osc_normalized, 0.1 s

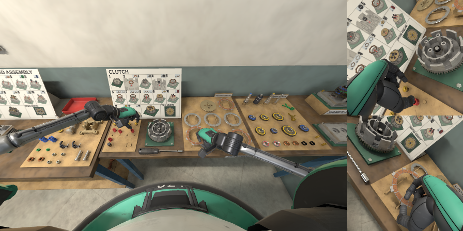R 331 -160 40, 1 -1 -100, 94 35 1, 6, tips 18 31 107, 18 60 109, 7 44 65, -10 41 57, -22 40 52. L 446 192 79, -1 0 -100, -80 60 1, 20, tips 15 -22 125, 15 -71 126, 6 -43 74, -10 -40 66, -22 -39 60. Base. Head -3 51. Camera 79 -4 596, 62 -3 -78, -5 -100 0

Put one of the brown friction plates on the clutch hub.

[0.031, 0.067, 0.106, -0.013, 0.015, 0.014, 1.00, 0.000, 0.000, 0.000, 0.000, 0.000, 0.000, 0.000, 0.000, 0.000, 0.000, 0.000, 0.000, 0.000, 0.000, 0.000, 0.000, 0.000, 0.000, 0.000, 0.000, 0.000, 0.58, 0.000, 0.000, 0.000, 0.000, 0.000, 0.000, 0.000, 0.000, 0.000, 0.000, 0.000, 0.000, 0.000, 0.000, 0.000, 0.000, 0.000, 0.000, 0.000, 0.000]
